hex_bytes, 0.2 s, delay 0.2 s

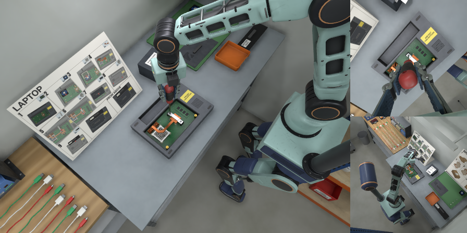R -18 700 439, 0 100 1, 95 0 31, 31. Base. Camera 884, 0 89 45, 100 0 0

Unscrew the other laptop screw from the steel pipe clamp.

8038167FF7F080A292FEC800800800
